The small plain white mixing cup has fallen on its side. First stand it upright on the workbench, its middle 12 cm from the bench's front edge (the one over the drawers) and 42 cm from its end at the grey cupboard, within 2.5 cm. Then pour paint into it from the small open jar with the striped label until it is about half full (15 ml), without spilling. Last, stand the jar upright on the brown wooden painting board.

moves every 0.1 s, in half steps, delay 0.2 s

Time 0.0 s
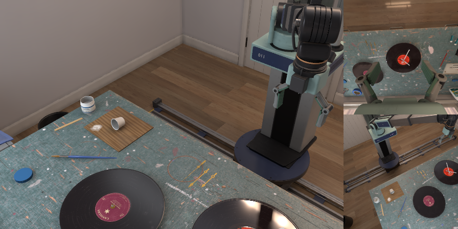C538 R575636418500600500573500432096e581589440

hold
R493502505500504500500
R482506512500512500495
R458514526498530502500
R429524544497548504500
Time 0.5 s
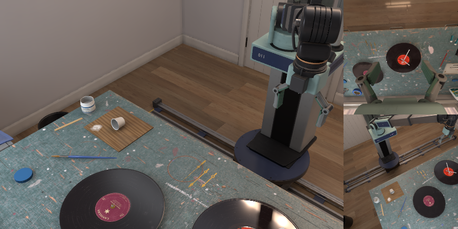C538 R575636418500600500573500431096e581589440

R398536564497568504500
R375544579497584506495
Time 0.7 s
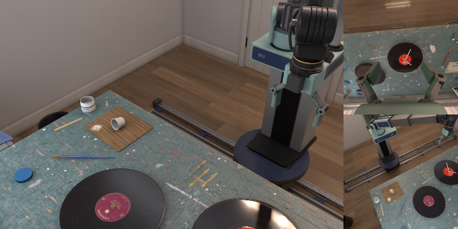C538 R573637419500600500569500427092e579589442

R360548587497594506500
R353550592499600508500
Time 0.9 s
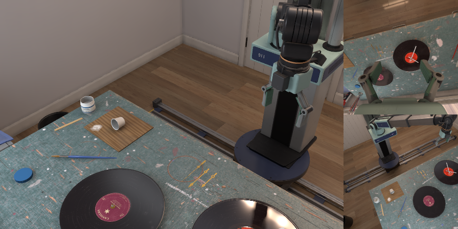C538 R566639424499600499556500417091e574592446

R353552594499602508500
R351552595501602508495
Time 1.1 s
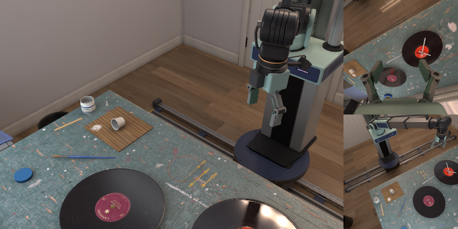C538 R555643431497600499533500406086e565595453

R353552596501602508500
R351552595503602508500
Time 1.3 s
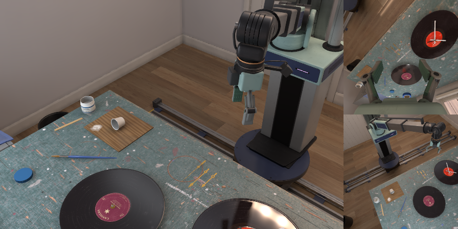C538 R543647438495600500505500400086e556599459

R353552594503602508500
R351550595505602507495
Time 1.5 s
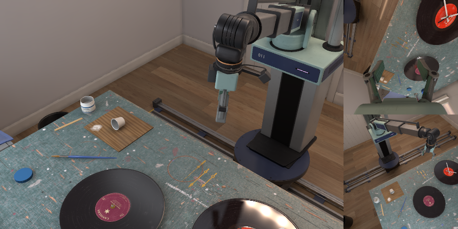C538 R531652446493600502477500403081e546603465

R353550596505602507500
R353552596507602505500
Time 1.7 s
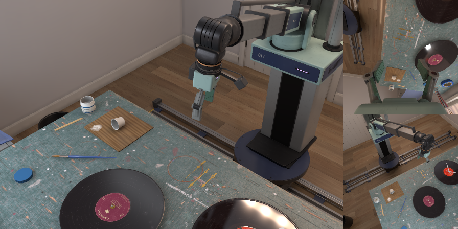C538 R519656453492600505450500413081e536607471

R353552594507602505500
R353552594508602503494
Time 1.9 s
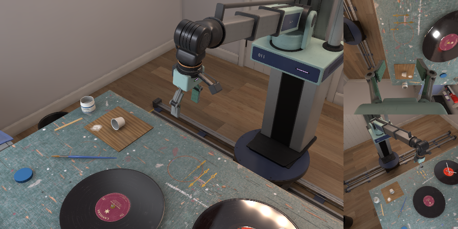C538 R507660461492599508428500431076e525611476

R353552596508602503500
R353550596508602501500
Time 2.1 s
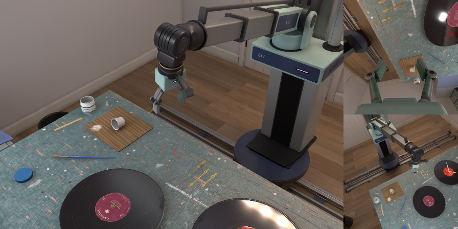C538 R495664469494599512411500454076e514614480

R357554592508600501500
R362562589508596501500
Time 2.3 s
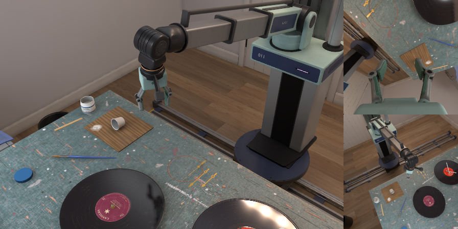C538 R483668476498599515402501481070e501618485

R373570582506590499500
R386578574506580499500
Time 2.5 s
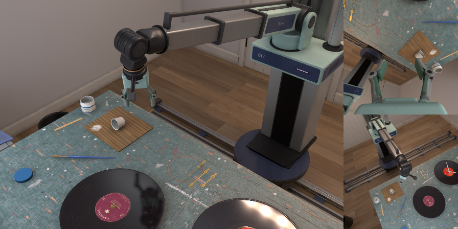C538 R475671482501599517400501502070e488622491

R404576561504566499500
R426572548504552499500
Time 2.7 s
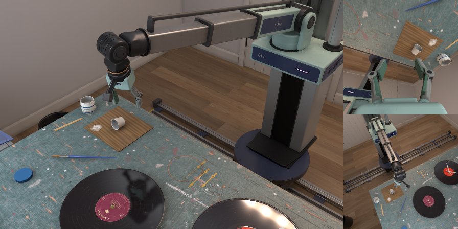C538 R461678491507598518406500534070e476627496

R446558535502538500500
R464544525502526500500
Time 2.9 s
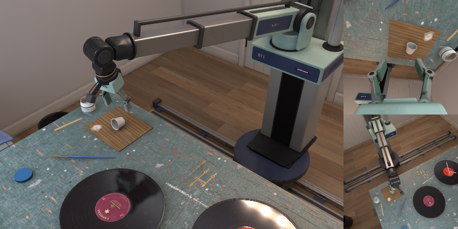C538 R452684496512598518415501553070e466633501

R478530513500516500500
R487516508
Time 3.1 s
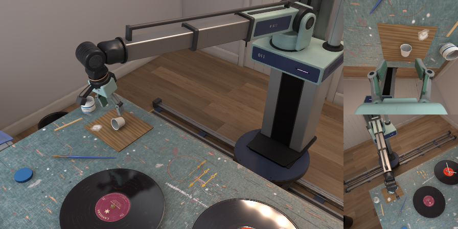C538 R447690499514598517422500563070e460638504

R493510505500504500500
hold
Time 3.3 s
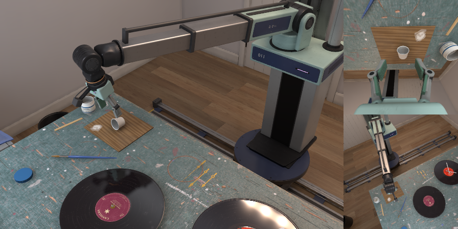C538 R445692501515597517426500567070e457640506

hold
hold
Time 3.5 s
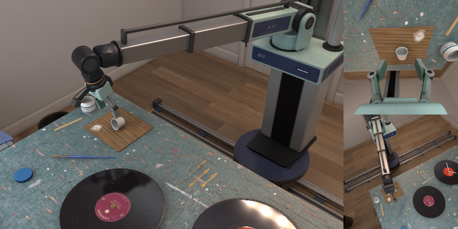C538 R445693501515597516427500568070e456641506

hold
R502510502502500498500
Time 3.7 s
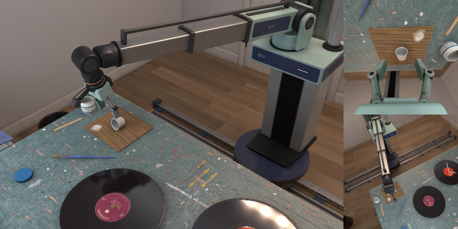C538 R444694501515597516427500568070e456641506

R503522505
R506544511505500495500
R512564518507498493500
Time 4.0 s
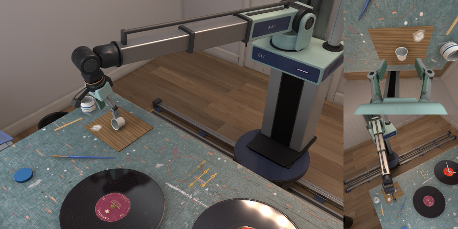C538 R445694502516597516427500568070e456642506

R513576520507498493500
R515578520507500495500
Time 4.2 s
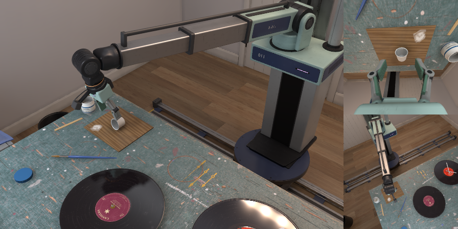C538 R445697502516597517427500568070e456644506

R514568516505500497500
R510552512
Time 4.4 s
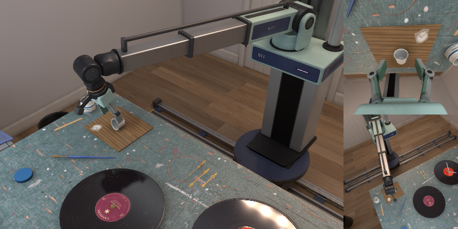C538 R446702504519596520427500568070e456650507

R507534507
R503518505500500500467
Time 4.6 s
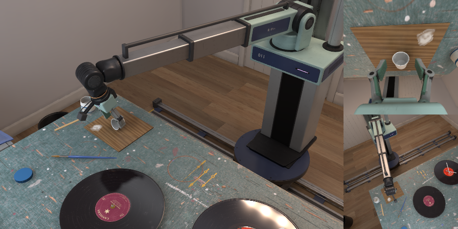C538 R447709505520596521427500568070e456656507

hold
hold
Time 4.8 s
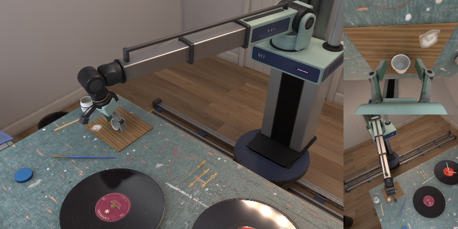C538 R448712506520596522427500568070e457659508

hold
hold
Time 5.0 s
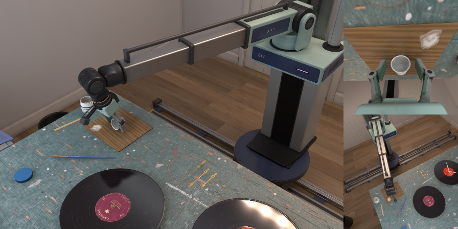C538 R448713506520596522427500568068e457659508

hold
hold
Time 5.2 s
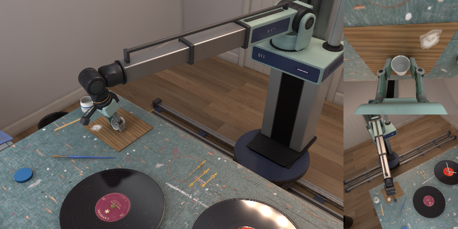C538 R448713506520596521427500568042e457660508

R500494500495500505495
R500484498488500510500
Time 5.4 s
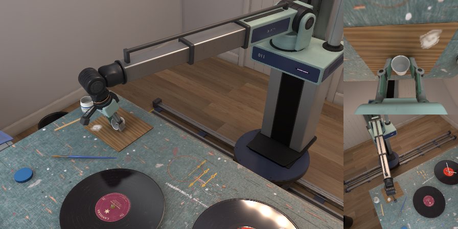C538 R448713506520596521427500568041e457660508

R500472498477498521500
R501464494465494531500
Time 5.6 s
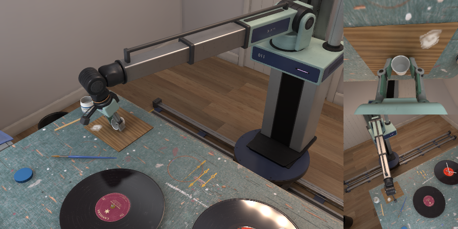C538 R448713506519596520427500568041e457659508

R505466491456490538500
R510474487449486543500
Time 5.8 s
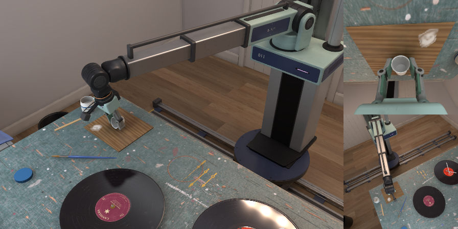C538 R448710506513598514426500568041e460657511

R512480486445484544500
R516484484443480544500
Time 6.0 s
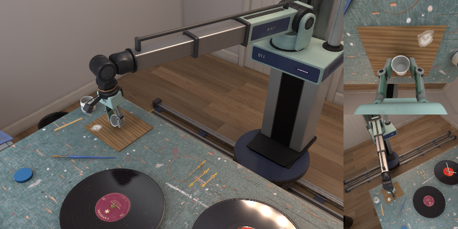C538 R448708505502600502424500565041e466653516

R526484477441478544500
R537486471439476542500
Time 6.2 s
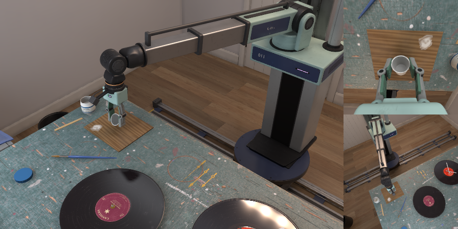C538 R449706504490599487421500562041e474652523

R559490458440474538500
R583492445440472534500
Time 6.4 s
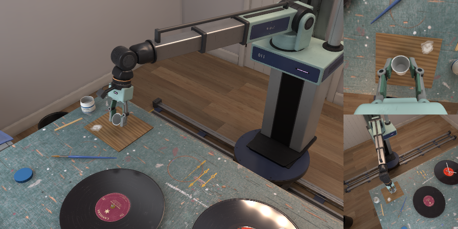C538 R451705502480593470417500556041e482653531

R607498431441468530500
R627500422444466526500
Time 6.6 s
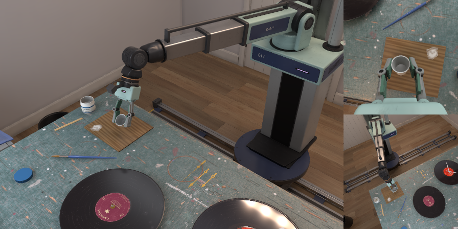C538 R456704499474585454413500550041e490657537

R631502418446464522500
R627506422451466517500
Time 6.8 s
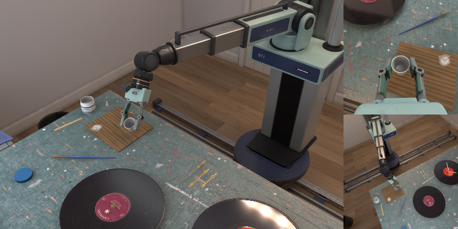C538 R465704493472574439409500542041e499662541

R604516436458474512500
R577526455466482509500
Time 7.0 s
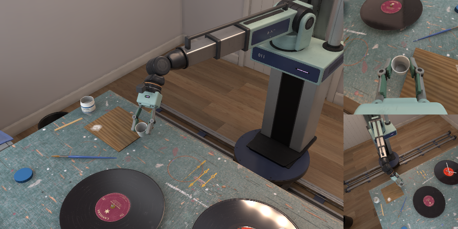C538 R473704488473565429406500535041e509667543

R549526471477490505500
R527520484
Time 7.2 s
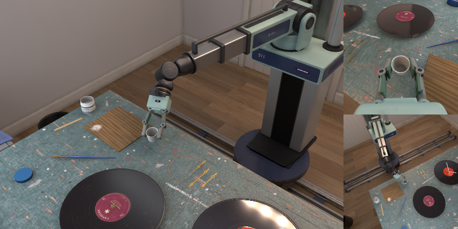C538 R484705481478552418403500526041e515673543

R511512492494498501500
R505506497
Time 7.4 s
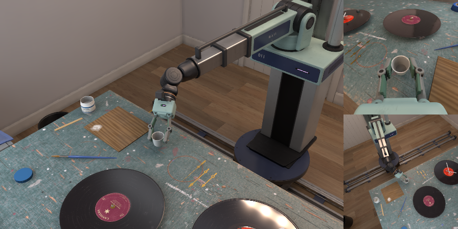C538 R488708479479546414403500524041e519678543

hold
hold
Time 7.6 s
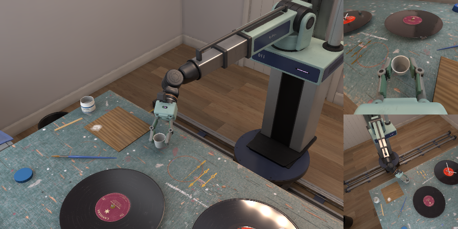C538 R488708478479545413403500523041e520680543

hold
R500510500
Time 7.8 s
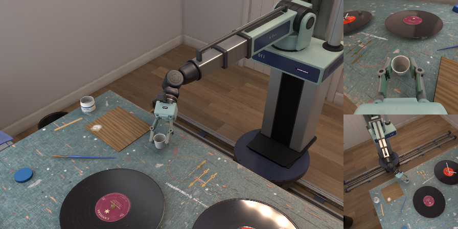C538 R488709478479545413403500523041e520681543

R500518500
R500520500
R500516500500498500530
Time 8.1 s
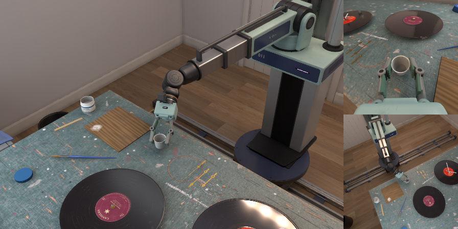C538 R489709478479545413403500523041e520681543

hold
hold
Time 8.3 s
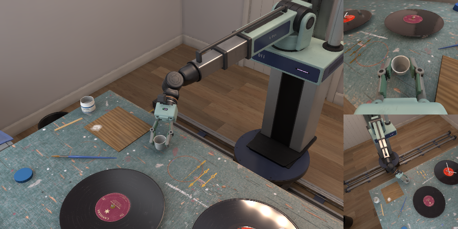C538 R488711478479545413403500523041e520683543

hold
hold
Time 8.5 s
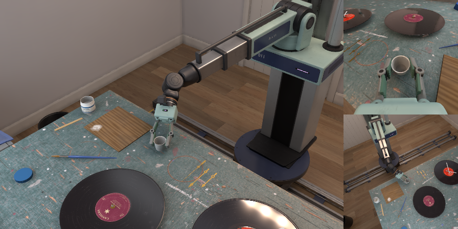C538 R489712478480545413403500523041e520684543

hold
R500498502
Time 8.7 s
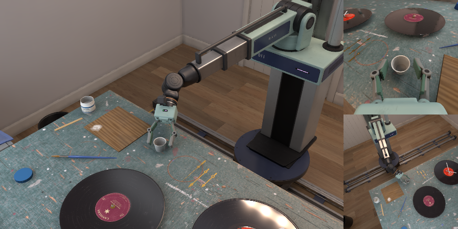C538 R489712478480545413402500522070e520684543

R501490508
R503478523
